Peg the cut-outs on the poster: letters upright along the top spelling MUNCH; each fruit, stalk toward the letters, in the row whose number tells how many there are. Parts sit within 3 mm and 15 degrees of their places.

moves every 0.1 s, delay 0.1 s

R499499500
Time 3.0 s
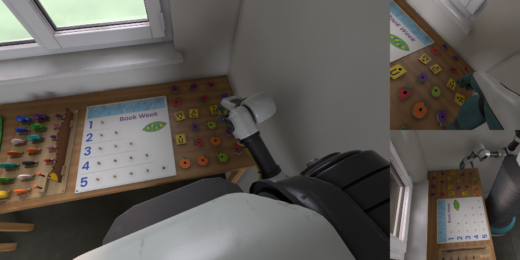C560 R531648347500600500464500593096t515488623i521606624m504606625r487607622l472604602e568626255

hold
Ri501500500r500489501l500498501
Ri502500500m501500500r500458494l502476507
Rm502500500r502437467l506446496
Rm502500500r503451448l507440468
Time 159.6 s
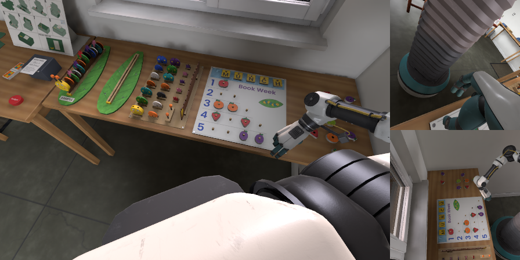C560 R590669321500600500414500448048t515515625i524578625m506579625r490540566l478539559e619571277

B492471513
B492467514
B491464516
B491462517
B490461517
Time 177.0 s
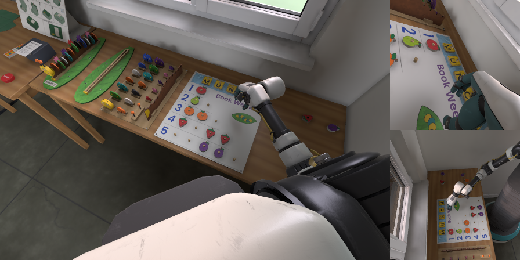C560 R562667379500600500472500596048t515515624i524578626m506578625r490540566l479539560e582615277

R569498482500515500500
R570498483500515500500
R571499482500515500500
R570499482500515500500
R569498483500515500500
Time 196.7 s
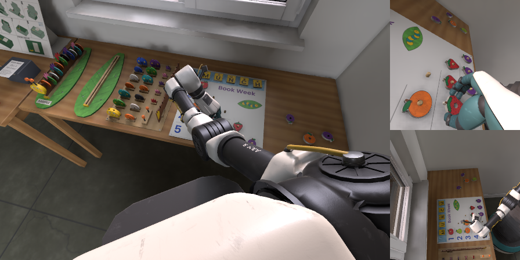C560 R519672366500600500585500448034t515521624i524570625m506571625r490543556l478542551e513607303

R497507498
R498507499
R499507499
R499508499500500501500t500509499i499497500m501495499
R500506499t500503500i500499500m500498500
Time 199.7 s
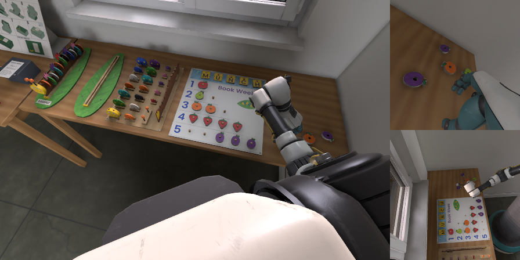C560 R605670348500600500585500448057t515511625i524583625m506583625r490540566l478539560e584613280

R555503484500504500500
R545503486500504500500
R534503489500504500500
R521502493
R509501496500501499500
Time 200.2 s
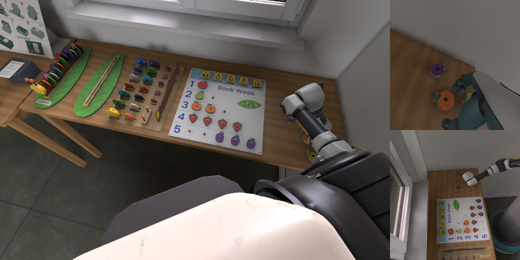C560 R628673341500600500581500442057t515511625i524583625m506583625r490540566l478539560e596604278

R501499499
hold
hold
hold
hold
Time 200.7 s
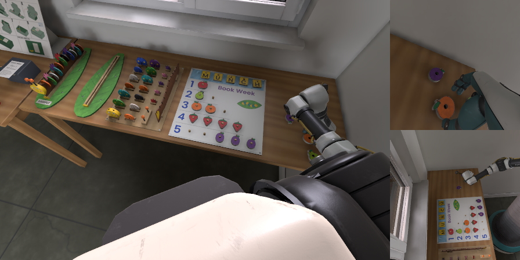C560 R630673341500600500581500442057t515511625i524583625m506583625r490540566l478539560e596604278

hold
R498498500
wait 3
R499505500
R499512500
R499515499500500501500
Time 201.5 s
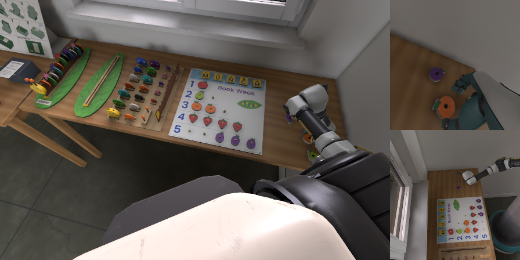C560 R629675341500600500581500442057t515511625i524583625m506583625r490540566l478539560e593606279

R500512500t500505500i500495500m500495500
R500508500
R499504500i500495500m500495500
R498501499t500504500i500495500m500495500
Rt500504500i500495500m500495500
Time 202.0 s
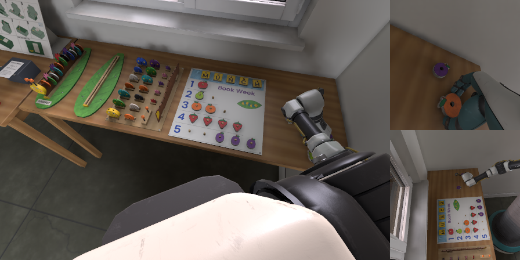C560 R630680342500600500581500442048t515515625i524578625m506579625r490540566l478539560e591608280

Rt500499500i500495500m499500500
Rt500505499i500499500m500498499
Rt501512498i499497499m500496499r500500497l501501498
Rt501518497i499494499m500493498
R499500499t501516498r500500497l501501497
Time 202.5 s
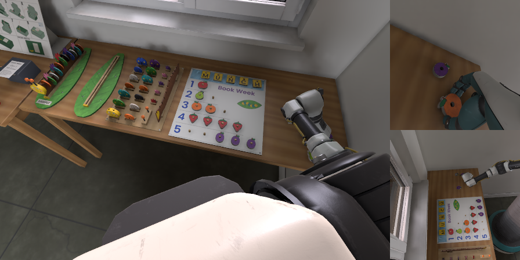C560 R630680341500600500581500442044t515517624i524575625m506577625r490541564l479539558e591608280

R499496499t501516497i499492499m500491498r500500497
R499488499l500500498
R494480502500499500500i499492499r500500497l500500498
R484476506500498499500
R469476510499497500500r500501497l500501498
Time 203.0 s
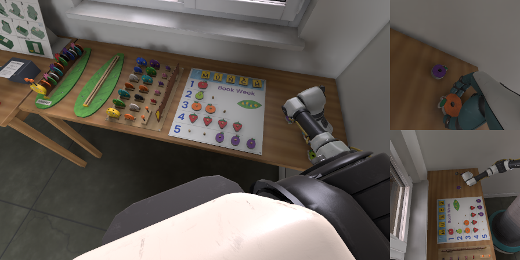C560 R627674342500600500582500443044t515517624i524575625m506577625r490540560l479540555e593606278

R455477516499495500500
R446481521500494500500r500501498l500501498
R440489523500493500500
R437495524500492500500t500516498r499501498l500501498
R437499524500492500500
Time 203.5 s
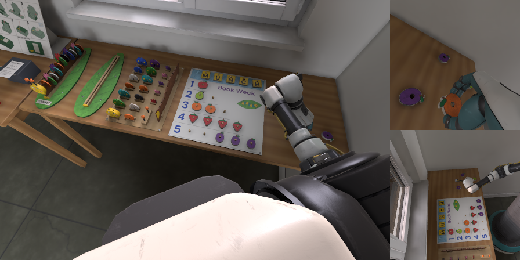C560 R602667352500600500588500452044t515517624i524575625m506577625r490542557l478541552e578615284

R436499524500492500500
R436499524500493500500
R437499524500493500500
R437499524500493500500
R437500523500492500500
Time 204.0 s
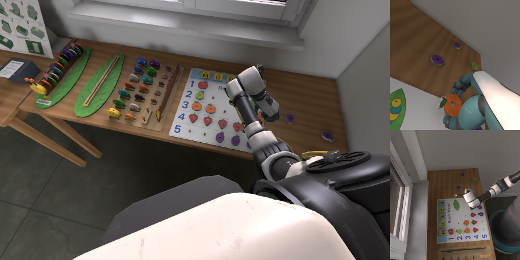C560 R571667364500600499593500463044t515517625i524575625m506577625r490542556l478542551e550619293

R438501523501492500500
R440503522501493500500
R446506520501494500500
R457508515500495500500
R468508511500496501500
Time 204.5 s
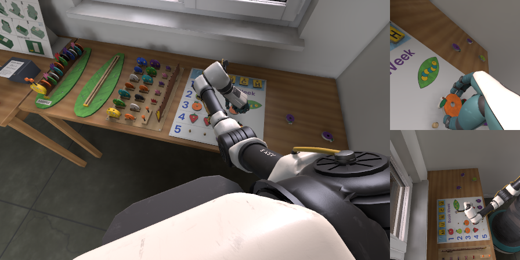C560 R544670375501600499597499474044t515517625i524575625m506577625r490542556l478542551e528613302

R479506507501497501500
hold
hold
hold
hold
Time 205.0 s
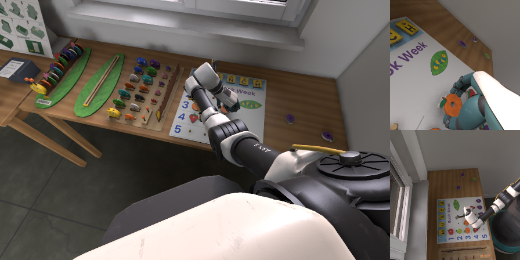C560 R538672377500600500597500477044t515517625i524575625m506577625r490542556l478542551e524610304

R499498499
hold
R499500499
R499503500500500499500
R499506500
R499507499
R500508499
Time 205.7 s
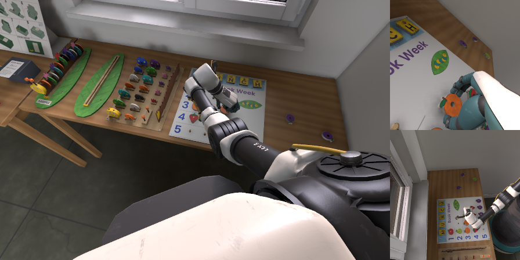C560 R538674377501600500597499477044t515517625i524575625m506577625r490542556l478542551e524609305

R500507499
R500506499t501508499i499496499m500496499
R499504499t500499500i500499500m500499500
R499502499t500498500i500502500m500502500
Rt500497500i500504500m500504500
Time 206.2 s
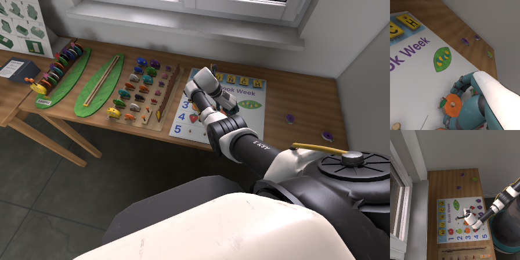C560 R538678377501600500597499477046t514515625i524575625m506577625r490542556l478542551e523608307

Rt500495500i500507500m500506500r500499502l500499501
Rr500498506l501498505
Rt501495500i500503500m500501500r500499505l500499503
R500498498l501498503
R500491498r500500502l501498503
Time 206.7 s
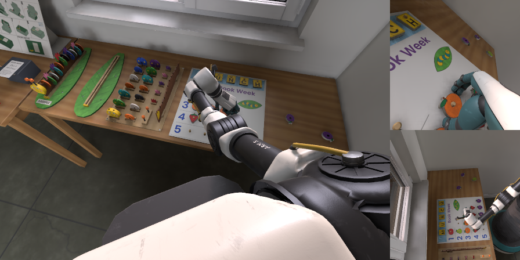C560 R538678378500600500597500477056t515511624i524582625m506583625r490541561l478540555e523608306

R502484498t500504500i500495500m500495500r500500505l501499505
R512478498500498500500i500498500m500498500l500500503
R525477496500495500500t500511499i500496500m500497500r500500501l500501500
R543479494500491500500t500501500i500499500m500499500r500500501l500500501
R557482492500488500500t500506500i500495500m500495500r500500499l501500500
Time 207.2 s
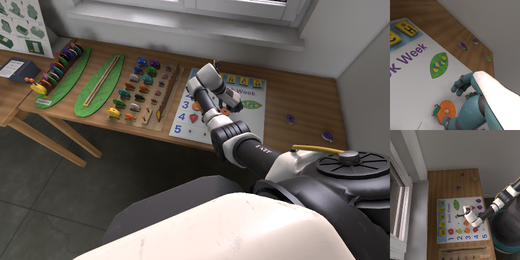C560 R545670377500600500598500481046t515517624i524578625m506579625r490540565l478539559e531614301

R567489491500486500500t500498500i500499500m500499500r500500501l500500501
R569494491500485500500
R571498491500485500500i500502500
R571499491500485500500
R571503490500485500500
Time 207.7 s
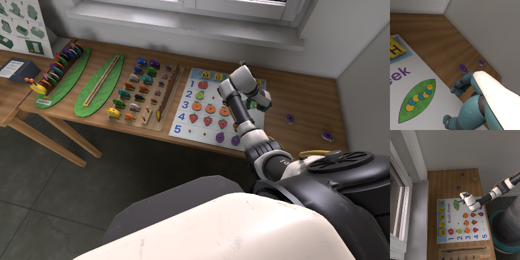C560 R578667373500600499600500505046t515516624i524577625m506577625r490540566l478539560e560619289

R569505490501486500500l501500500
R564507491501487499500
R556507493500488499500
R543508494500491500500
R532507496500494500500
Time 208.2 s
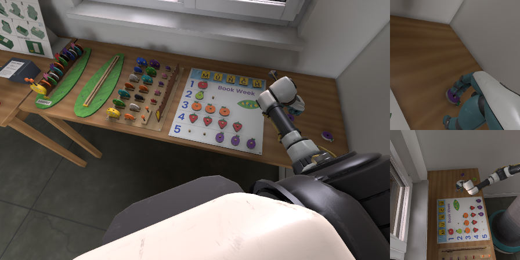C560 R609671369500600499596500528047t515516624i524578625m506578625r490540566l479539560e584612281

R516504497501497500500
hold
R499499499
hold
hold
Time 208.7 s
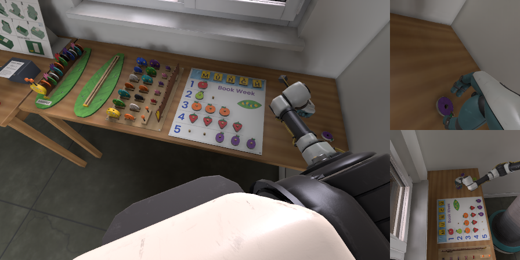C560 R615673368500600500595500532047t515516624i524578625m506578625r490540566l479539560e587611279

R499505500
R499511501499501499500
R498514500
R498512500t500505500i500495500m500495500
R499508499
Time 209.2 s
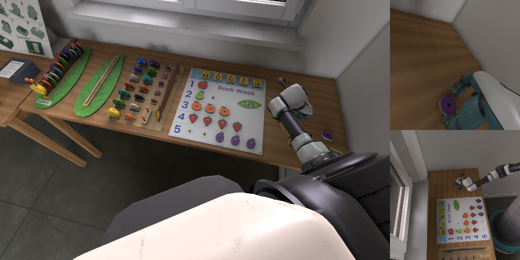C560 R615678368500600499595500531046t515516624i524578625m506577625r490540566l479539560e583613281

R500504499i500495500m500495500
R500501499t500504500i500495500m500495500
Ri500495500m500495500
Rt500504500i500495500m500495500
Rt500501500i500499500m500499500
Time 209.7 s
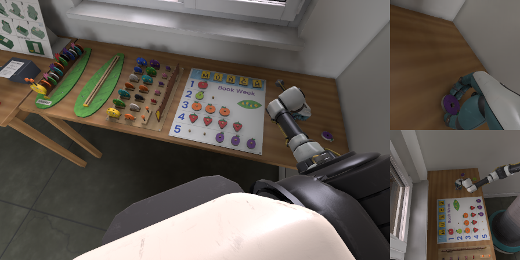C560 R615680369501600499595500531035t515520624i524570626m506569625r490540566l479539560e582613282

Rt500506499i499497499m500498499r500500499l500500499
Rt501513497i499494498m500496498r500500497l500500497
Rt501517496i499492498m500493497
R499496499500500500500m500494498r500500497l501500497
R499488499i499492499m500493498r500500497
R496480499501497500500l501501498
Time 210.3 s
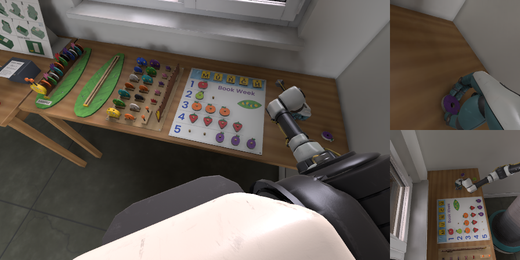C560 R615679369500600499595500531032t515522624i524569625m506568625r490540562l479539556e583613281

R490477497501492500500i499492498r500500497l500501498
R481477495500484500500
R473477493500477500500r500501497l500500498
R466481492500472500500
R463488491500469501500r500501498l500501498
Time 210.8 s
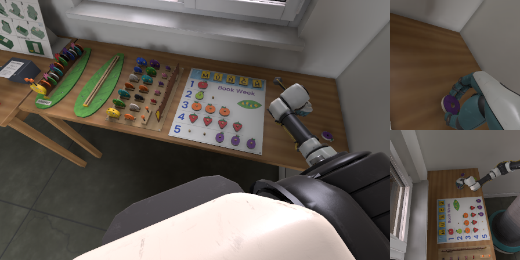C560 R607669367501600500585499553032t515522624i524569625m507568625r490541558l479540553e593609271

R461495491500467501500
R459498491500466501500
R459499491500466500500t502515497m499493498r500501499l500501499
R459498492500466500500
R460499492500466500500
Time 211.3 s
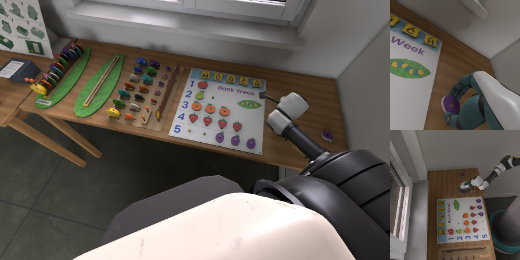C560 R588667362500600500543500590032t515522624i524569625m506568625r490542557l478542551e599606262

R460499492500466500500
R460499491500466501500
R461499491500467501500
R461499491500467500500
R462499492500469500500
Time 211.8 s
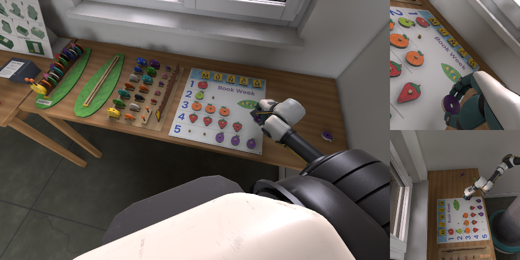C560 R568667358500600500486500599032t515522624i524569625m506568625r490542556l478542551e599606259

R463498493500469500500
R463498492499469500500
R464499492499469500500
R463499492500469500500
R463499492500468501500
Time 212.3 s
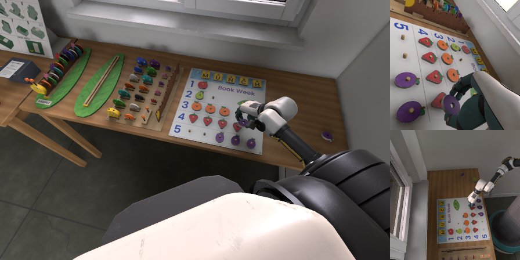C560 R550667354500600500438500578032t515522624i524569625m506568625r490542556l478542551e594610262

R461498492500467500500
R460499492500466500500
R460499492500466500500
R463501492499469500500
R467503493500472500500
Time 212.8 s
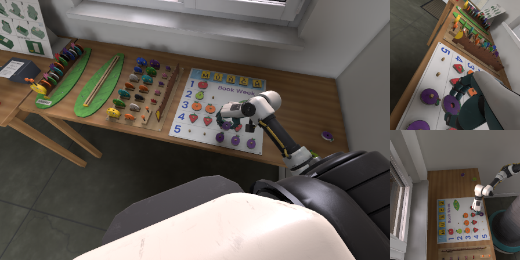C560 R532667350500600500405500533032t515522624i524569625m506568625r490542556l478542551e578620270

R473506494500477500500
R479508495500482500500
R487506496500489500500
R494503498500495500500
hold
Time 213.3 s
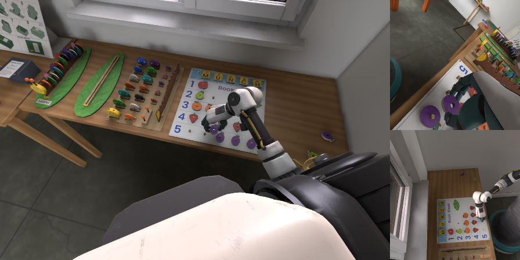C560 R521671347500600500400500502032t515522624i524569625m506568625r490542556l478542551e566624274

hold
hold
R489500498
R480501497
R475502496
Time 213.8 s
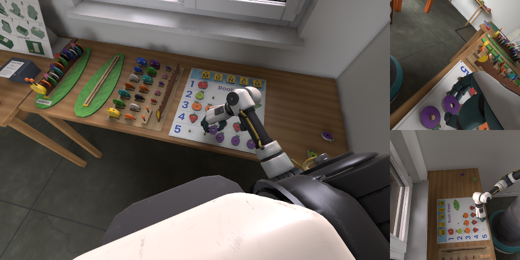C560 R519671347500600500400500501032t515522624i524569625m506568625r490542556l478542551e561625273

R478503496
R486504497
R494505498
R499506500
R500508500
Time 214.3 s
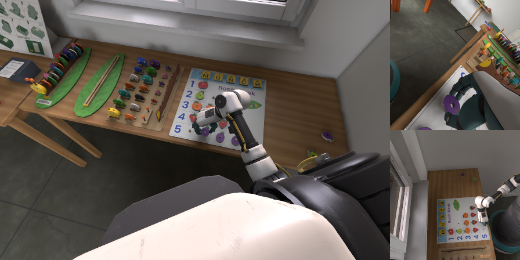C560 R512674346500600500400500501032t515522624i524569625m506568625r490542556l478542551e555627272

R500508500
R499508499t501512498i499494499m500495498r500501499
R499506499t500504500i500498500m500498500r500501500
R499504499t500499500i500501500m500501500r500499500
Rt500497500i500503500m500503500r500499500
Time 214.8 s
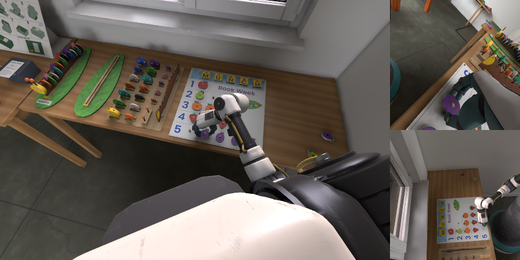C560 R512678346500600500400500501033t515521624i524570626m506568625r490543556l478542551e554627272

Rt500496500i500505500m500505500
Rt500495500i500507500m500508500r500499504l500498504
Rt500495500i500507500m500506500l500499503
Rt500496500i500506500r500499507l501498505
R500495500499500499500t500497500i500504500l501500503
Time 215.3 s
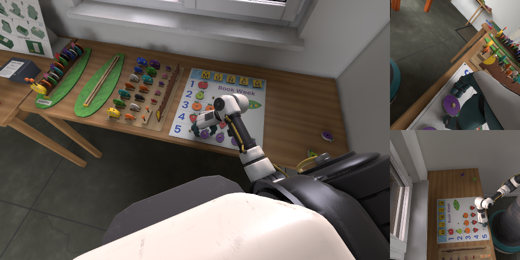C560 R512678346500600500400500501046t515515624i524577625m506577625r490541560l478540554e554627272

R500488500r500500504l500500503
R505480503i500502500m500503500l500500502
R515477507t500501500i500501500r500500502
R530478514t500501500i500499500l500500501
R544481520i500499500l500500501
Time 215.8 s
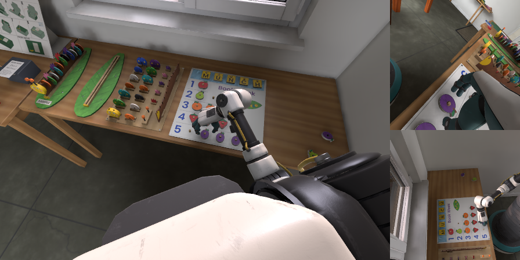C560 R516671348501600500400501501051t515514624i524580625m506580625r491540565l478540558e562625276

R555486524
R562492525500499500500l501499501
R566497520
R569498512
R569498501
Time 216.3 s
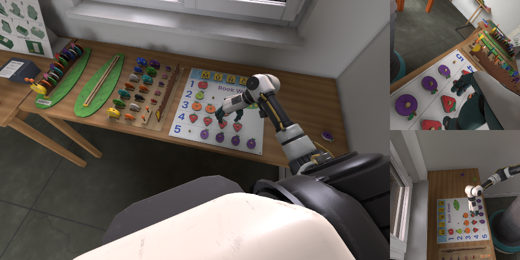C560 R542667358501600499400501500050t515514624i524580625m506580625r491540566l479539559e580613284

R570498492
R570498486
R570498484500499500500
R569498483
R568498482
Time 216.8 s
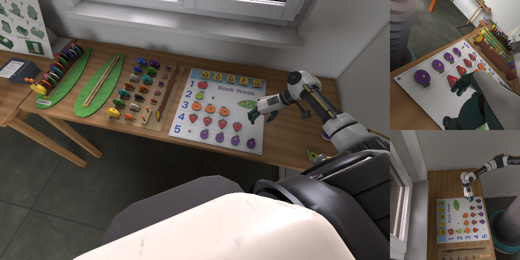C560 R580667354500600499400500499050t515514624i524580625m506580625r491540566l479539559e604591283

R567498478
R564498473
R561501466
R557504459
R548507454500499500500
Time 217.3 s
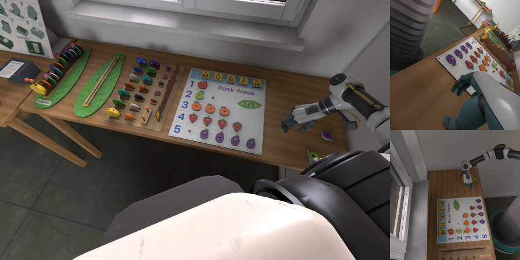C560 R612668341500600500400500499050t515514624i524580625m506580625r491540566l479539559e612579280

R537507454
R526507458
R515507466
R506505477
R501501488
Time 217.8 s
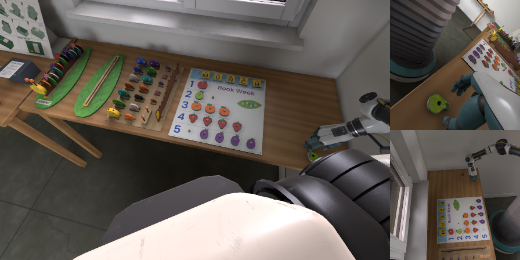C560 R628672322500600500400500499050t515514624i524580625m506580625r491540566l479539559e615574276

hold
hold
hold
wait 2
R497497499
hold
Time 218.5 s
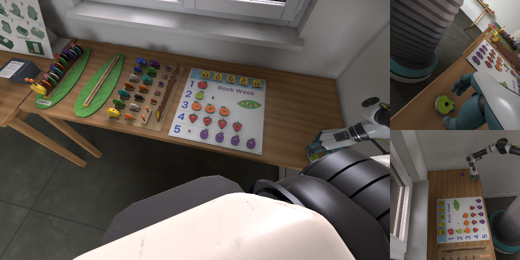C560 R628673320500600500400500499050t515514624i524580625m506580625r491540566l479539559e616574276

R497497499
hold
hold
hold
R498505499500499499500
R498512498
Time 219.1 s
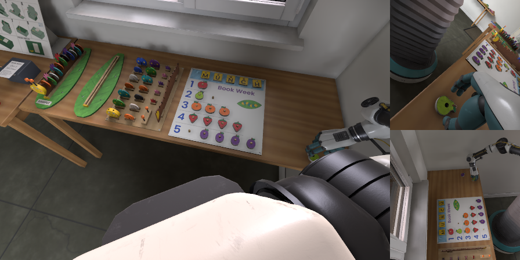C560 R628673320500600500400500498050t515514624i524580625m506580625r491540566l479539559e615574276

R498515498
R498512499t500505500i500495500m500495500
R497508500
R497504499t500505500i500495500m500495500
R498501499t500504500i500495500m500495500
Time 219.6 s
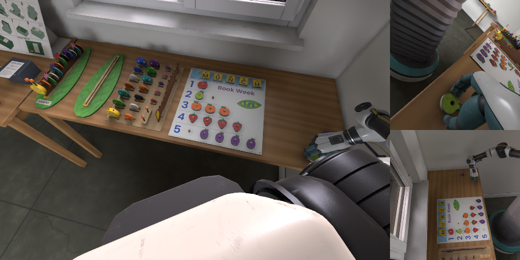C560 R628679320501600499400501498043t515518624i524576625m506576625r491540566l479539559e612582276

Rt500504500i500495500
Rt500499500i500499500m500495500
Rm500498500
Rt500506499i499497499
Rt501513498i499494499m500496499r500500497l500500498
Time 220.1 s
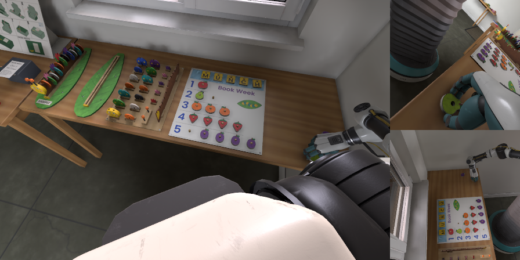C560 R628680320500600499400500498039t515518624i524574625m506571625r491540566l479539559e612583276

Rt501518497i499492499m500494498
R499495499t501516497i499492499m500493498r500500497l501500497
R499487499501500500500i499490499m500492498r499500497
R494481504l501501497
R486479513m500493498r500500497
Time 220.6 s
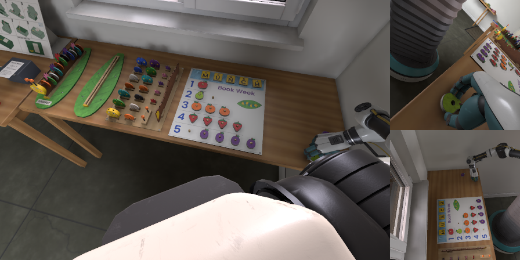C560 R628677320500600500400500498035t515522624i523573626m506571625r490540562l479539556e614578275

R473481524500501500500
R462483534500503500500r500501497l500500498
R453486539500506500500
R447489541500509500500
R443492539500511500500r500501498l500501499
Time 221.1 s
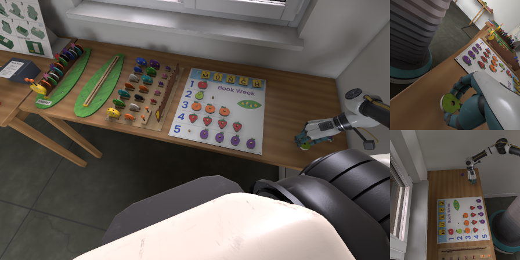C560 R612670335500600500400500503035t515521624i523573626m506571625r490541558l479540553e615574278

R441494539500512500500
R442495539501512500500
R442496540501512500500r499501499l500501499
R443496540501512500500
R443497540500512500500
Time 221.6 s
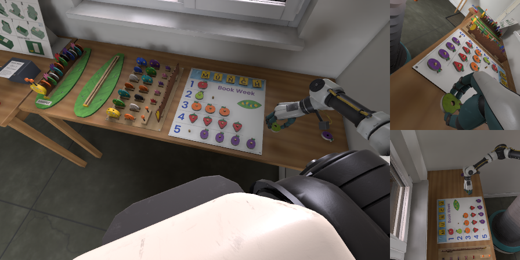C560 R584668354500600500403500522035t515521624i523573626m506571625r490542556l478541551e606590280

R444497540500512500500
R444498540500511500500
R443497540501511500500
R444498540501511499500
R445499540501511499500
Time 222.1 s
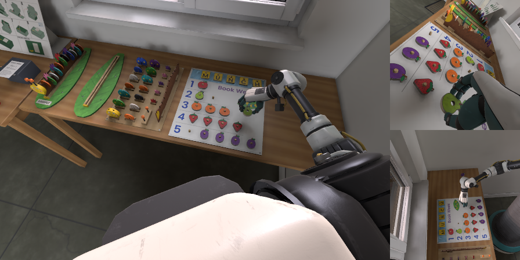C560 R556668374500600500409500541035t515521624i523573626m506571625r490542556l478542551e581610290

R444500541501511499500
R447502538501510500500
R453505534501509500500
R463508527500507499500
R472509520501506499500
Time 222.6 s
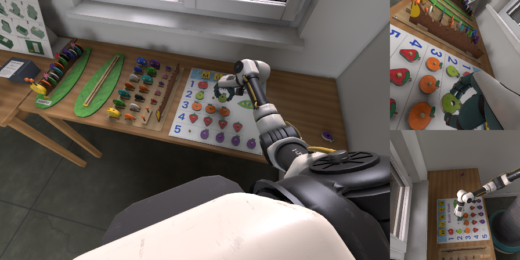C560 R531670393500600500417500556035t515521624i523573626m506571625r490542556l478542551e553611304

R482506512
R492503505501502500500
R498499501
hold
hold
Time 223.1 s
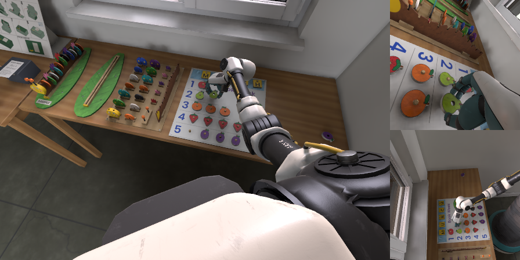C560 R525672398500600500420500560035t515521624i523573626m506571625r490542556l478542551e547609307

hold
R500498498
R501498498
hold
hold
hold
